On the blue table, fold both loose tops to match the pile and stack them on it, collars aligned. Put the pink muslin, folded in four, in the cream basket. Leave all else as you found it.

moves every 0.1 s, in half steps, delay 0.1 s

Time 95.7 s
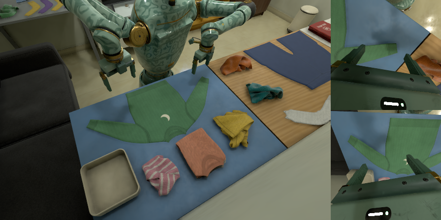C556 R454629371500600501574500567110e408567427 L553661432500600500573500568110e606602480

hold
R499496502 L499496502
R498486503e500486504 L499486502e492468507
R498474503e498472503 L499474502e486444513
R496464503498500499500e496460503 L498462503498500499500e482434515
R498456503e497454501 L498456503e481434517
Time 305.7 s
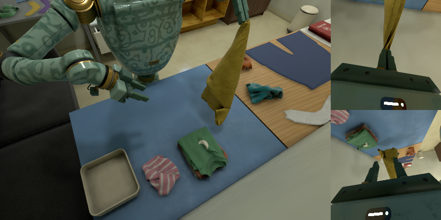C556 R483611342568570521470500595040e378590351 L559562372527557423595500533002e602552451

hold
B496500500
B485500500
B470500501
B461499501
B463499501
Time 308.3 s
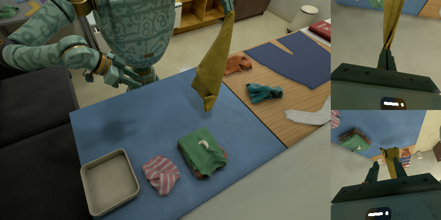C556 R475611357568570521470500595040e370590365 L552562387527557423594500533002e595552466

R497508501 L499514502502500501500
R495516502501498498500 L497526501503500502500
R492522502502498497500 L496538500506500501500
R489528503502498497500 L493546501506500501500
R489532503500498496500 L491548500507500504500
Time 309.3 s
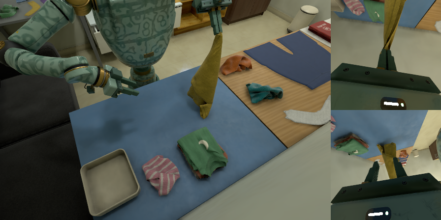C556 R471625359572565526466500594043e364594372 L546582385525566429594500533002e594558459

R489528503503496495500 L457528483508500502500
R491528504502496497500 L455526482506500501500
R491528504500498496503 L456524480505500503500
R492526502500498496500 L457522483505500503500
R494522503502498497500 L457520483505500503500
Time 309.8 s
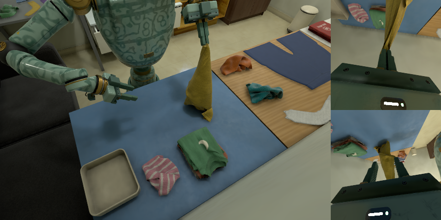C556 R468633359574561528464500593046e362596375 L534589380523571434594500533002e587556445

R495520502502500497500 L458518481505500503500
R495520502502500497500 L458518481506500501500
R495520502 L458516481506500501500e470504456
R496518503501498498503 L458514481505500503500
R499514502502498497500 L460512482503502502500
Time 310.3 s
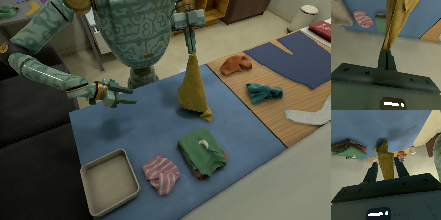C556 R467638360575559530463500593049e362599376 L523594374522575438594500533002e578556433

R499510502 L465508485503502502500
R499508502 L474506490
R500504500 L484502496
L494500499500500500500
hold
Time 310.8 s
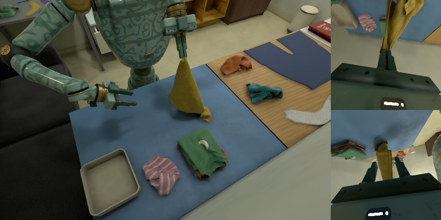C556 R467640360576558531463500593049e362600376 L517595372521577439595500532002e574555428

hold
hold
hold
hold
hold
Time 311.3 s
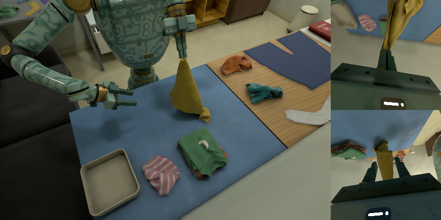C556 R467640360576558531463500593049e362600376 L517595372521577439595500532002e574555428

hold
hold
hold
hold
hold
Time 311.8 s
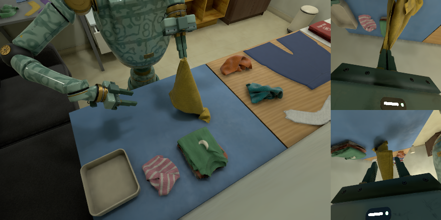C556 R467640360576558531463500593049e362600376 L517595372521577439595500532002e574555428

hold
hold
R502502505500502500500
R508504511499508502500
R513508521498516503500
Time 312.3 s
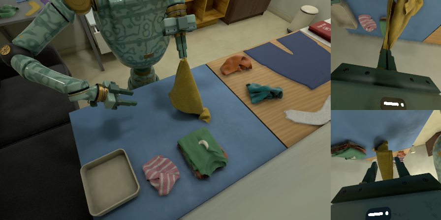C556 R468641361576558529465500594049e361600377 L517595372521577439595500532002e574555428

R518512529499522506500
R523516533500526509500
R528516536500530509500
R531514535498532508500
R531514535497532510500
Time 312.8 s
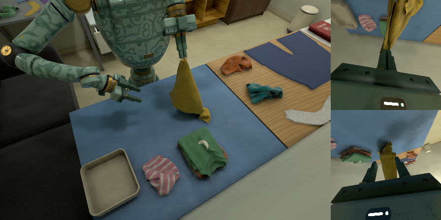C556 R474645369576564509489499599049e361602378 L517595372521577439595500532002e574555428

R532514534497532510500
R534516530500534509500
R534514526501534507500
R534514526501534507500
R534514526501534507500
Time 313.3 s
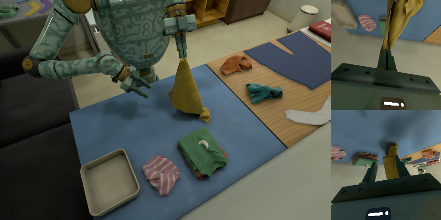C556 R483649377570570487518500598049e373619381 L517595372521577439595500532002e574555428

R535512524502534505500e570570534
R537514525502534505500e576568540
R537514525503536506500
R538514523503534506500
R537512520502534505500
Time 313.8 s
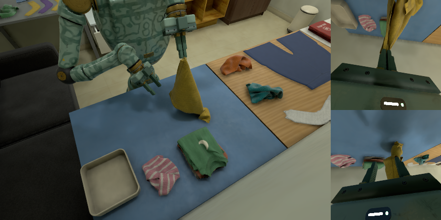C556 R493652383560574468548499588049e393637391 L517595372521577439595500532002e574555428

R535512519502530505500
R530510516502526505500
R521506512501518503500
R512502507501510503500
R505502503500504500500
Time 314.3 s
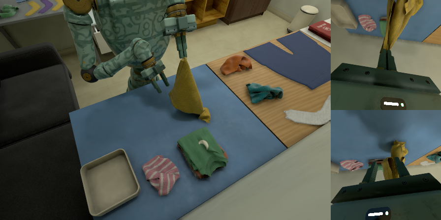C556 R500654387549576458565501576049e409645402 L517595372521577439595500532002e574555428

R502500501500502500500
hold
hold
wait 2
R503500499
R506502497
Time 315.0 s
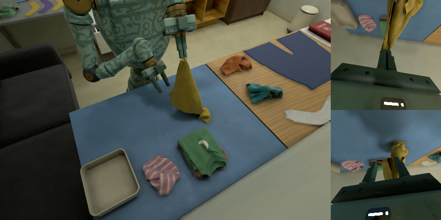C556 R500654387549576458565501576049e409645403 L517595372521577439595500532002e574555428

R514504492500502500500
R518506487500504500497
R522508485501504498500
R526510482501504498500
R525512480500508500500e524494490
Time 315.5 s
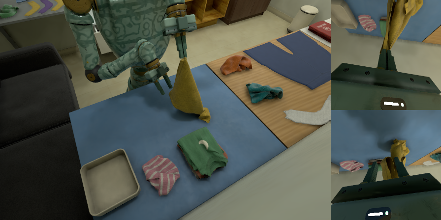C556 R505656384548576457567500574046e414645402 L517595372521576439595500532002e574555428

R522512478500510500496
R520512481500510500500
R516512484500510500500
R511508488
R507504492500504500500
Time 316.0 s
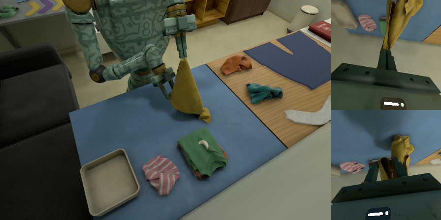C556 R510660379544577453573500568042e419644401 L517595372521577439595500532002e574555428

hold
hold
hold
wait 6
R500498500500500500483
hold
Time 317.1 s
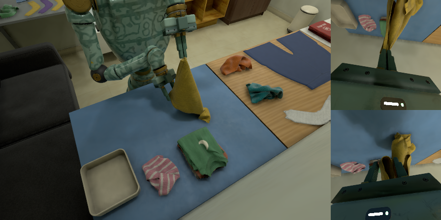C556 R511660378543577452574500567034e420644401 L517595372521577439595500532002e574555428

hold
hold
hold
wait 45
R499500502500500500490
R499500502500500500490
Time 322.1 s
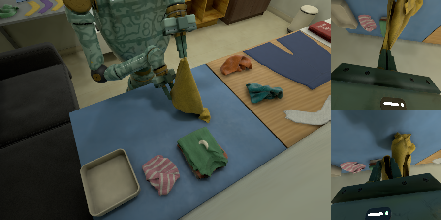C556 R511660378543577452574500567020e420644401 L517595372521576439595500532002e574555428

R500500500500500500490
hold
R500498500500500500497
hold
R499500502500500500505
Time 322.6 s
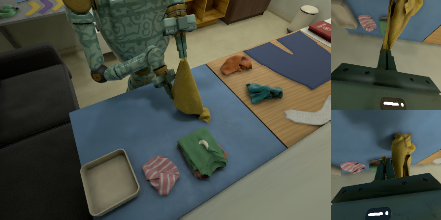C556 R511660378543577452574500567005e420644401 L517595372521576439595500532002e574555428

hold
R500500500500500500495
R500498500500500500495
hold
hold
hold
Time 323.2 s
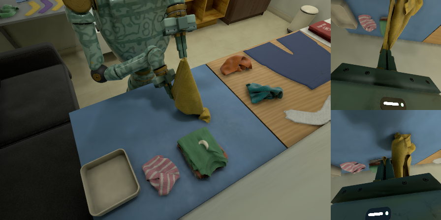C556 R511660378543577452574500567003e420644401 L517595372521576439595500532002e574555428

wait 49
R497498498500496500500 L501498503
R491494495500494500500 L504498505
R484488491500488500500 L511494509
R480482487502482501500 L517492511500502500500
R475478484502476501500 L522490514
R471472482501474503500 L524490515500502500500
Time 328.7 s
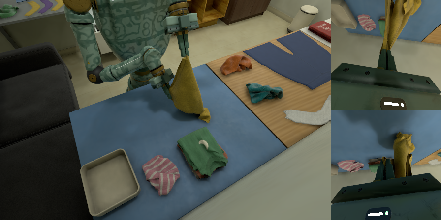C556 R507657375548577458566500575003e413642395 L520594374520576439595500532002e577555432

R471466482501474503500e459472450 L524490515
R471464482503474504500e462468449 L524490518501502498500
R471462482502474505500e469468453 L524490518503504499500
R471458482498476508500 L524490515
R469452481495478513500 L525490516502502501500
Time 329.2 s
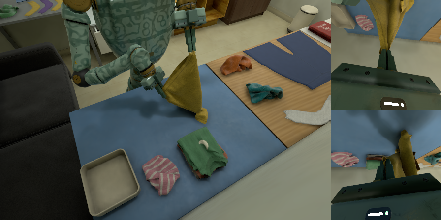C556 R500648371554579471547501589003e404634383 L527592378519577439596500529002e583555439

R469448481496480516500 L525490516502502501500
R471444482495480518500 L524490515502502501500e519512524
R473444483493480517500e505472466 L522492514503502499500e516510525
R476442485493480517500e506446448 L520492513504502500500
R479442488492480518500 L517492514
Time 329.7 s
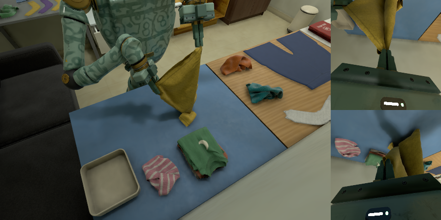C556 R492634366547585476528512595003e404623370 L533590382517578440596500527002e588557446

R480444487490482517500 L515492515502502501500
R483446489489482517500 L513492514502504501500
R484446491489482517500 L510492510
R485444494489482517500 L510494510503502499500
R486446492490482517500e511434467 L509494509503502499500
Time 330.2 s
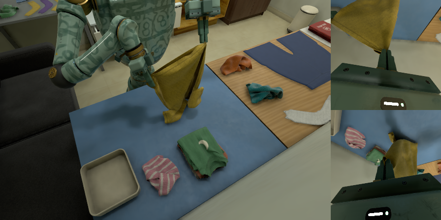C556 R487620363538589475508524597003e406604358 L537588385515580441597500525002e590557451

R488446493490480517500e513436473 L509494509502502501500
R490446497489480517500e515434476 L507496508502502501500
R492446498488482514500 L505498507502502501500
R494444499487480511500 L504498509503502499500
R494444499485480510500 L504500509503502499500
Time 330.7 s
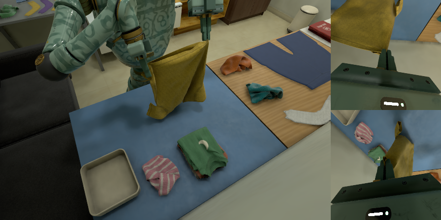C556 R484605361530591471487534593003e409587352 L538587387513581443597500523002e592557454

R493444501483480509500 L502500508502502501500
R495444502483480509500e499434493 L500502509
R497448501486482508500e498440495 L500502509
R497456501489484508500e495446497 L501502507
R497470501493488505500e496462500 L500502504503502499500
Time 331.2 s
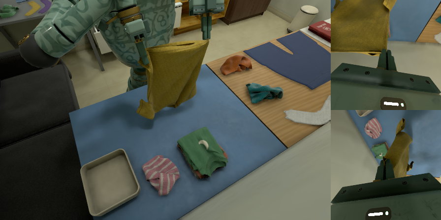C556 R483591361528589464468544584003e409571350 L539587389513581443598500522002e593558456

R497480501495494502500e497478501
Re497488501 L499500502
R500496500 L499500502
hold
R499498502500498500500
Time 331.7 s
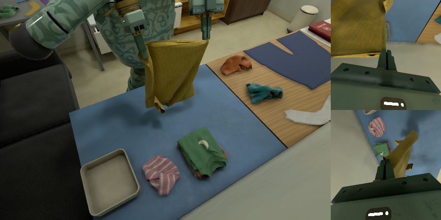C556 R483588361528588462464547581003e409567350 L539588390512582444598500521002e593558456

hold
hold
hold
hold
hold
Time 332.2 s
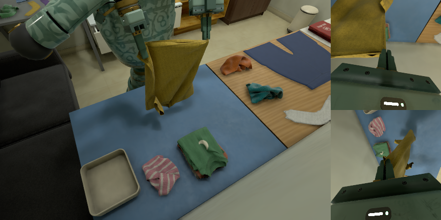C556 R483588361529588462463547580003e408567350 L539588390512582444598500521002e593558456

hold
hold
hold
hold
hold
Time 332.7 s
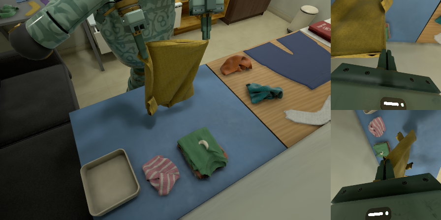C556 R483588361529588462463547580003e408567350 L539588390512582444598500521002e593558456

hold
hold
hold
hold
hold
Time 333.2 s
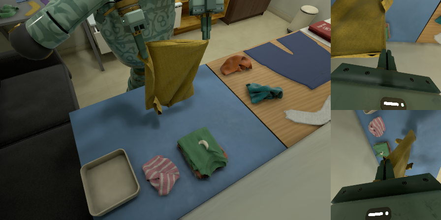C556 R483588361529588462463547580003e408567350 L539588390512582444598500521002e593558456

hold
hold
hold
hold
hold
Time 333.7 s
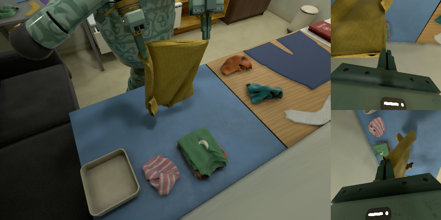C556 R483588361529588462463547580003e408567350 L539588390512582444598500521002e593558456

hold
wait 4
B499500500
B491498500
B478494500
B465489499
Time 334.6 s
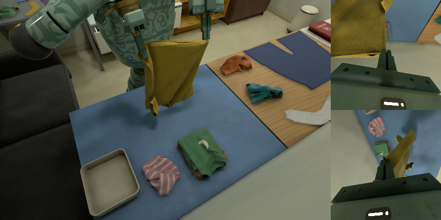C556 R482588362528588463463546581003e406567353 L538588391512582445598500521002e590558459

B453486499
B445484499
B441483499
B443484498
B448486499
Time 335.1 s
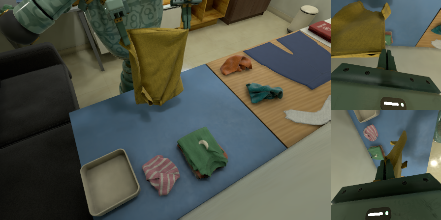C556 R462588383529588462463547581003e385567375 L518588412512582444598500521002e570558480

B458488499
B470491499
B484495499
hold
hold
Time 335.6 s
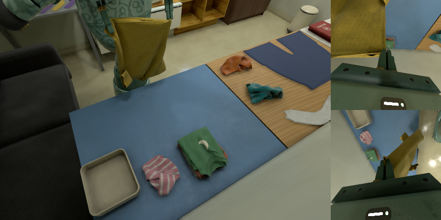C556 R449587396529588462464547581003e375567385 L505587424512582444598499520002e560558489

hold
hold
hold
hold
hold
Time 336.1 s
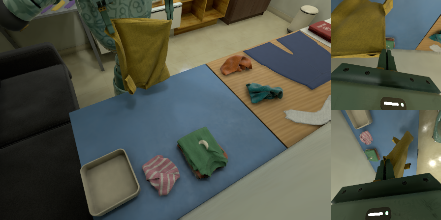C556 R449588396528588462464547581003e375567385 L506588424512582444598500520002e560558489

hold
hold
hold
hold
hold
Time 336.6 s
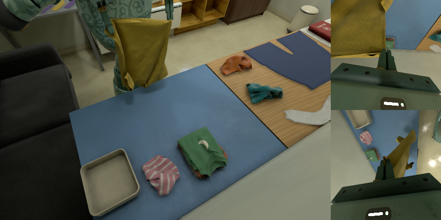C556 R450588395528588462464547581003e375567385 L506588424512582444598500520002e560558489

hold
hold
hold
R498504503 L498502503
R493508508502500501500 L496508507502500501500
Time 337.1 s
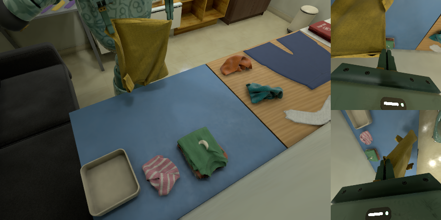C556 R450588395528588462464547581003e375568385 L506588424512582444598500520002e560558489

R490518513503500502500 L493518512506500501500
R489526517505500503500 L493526517508500502500
R492534514505498503500 L494534515508498502500
R495536509505498503500 L499538511508498502500
R502540501507500504500 L504540500508500502500
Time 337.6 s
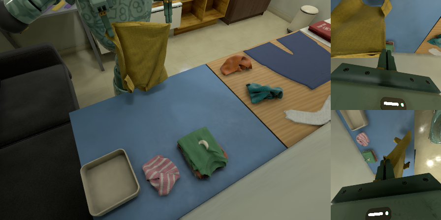C556 R448594399527590465462543582003e373572385 L504594427511585449598500521002e560560489

R509540491507500504500e511544501 L509540491508500502500
R515538485505500503500e512546502 L515538485508500502500
R519538483503500502500 L519536483509500500500
R519536483503498502500 L520534481506500501500
R520532484505498503500 L519534483504500500500
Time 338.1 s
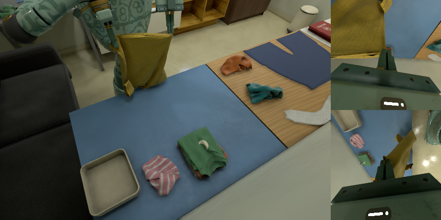C556 R451605396524592470461537584003e376583386 L508605424510589456598500521002e561568489

R523530483505500503500 L522530485504500500500
R527530485503500502500 L527528485504500500500
R529528484503500502500 L529528484503500502500
R529528484503500502500 L529528484503500502500
R529528484503500502500e526536510 L529528484504500500500
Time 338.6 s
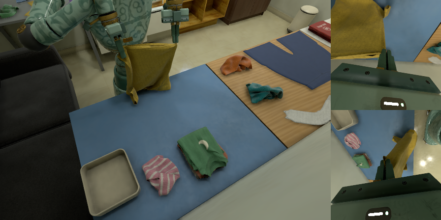C556 R458613391522594474460533586003e382590387 L515613419508591459598500521002e562574491

R528528483504500500500 L528528483504500500500
R528528483 L528528483504500500500
R528528483502498501500 L528528483504500500500
R526528482503498502500 L527528481504500500500
R526528482 L526528482503500502500
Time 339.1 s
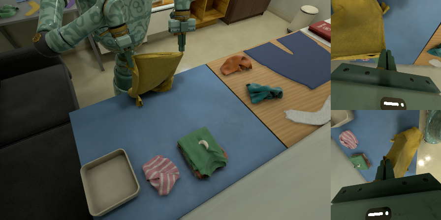C556 R466621386520595478458529586003e389598390 L522621415508593464598500521002e561579491

R526528482502500501500 L526526482503500502500
R526526482502500501500 L526526482
R523524483502500501500 L524524481503500499500
R519520486502500501500 L519520486504500500500
R512514491 L513514489
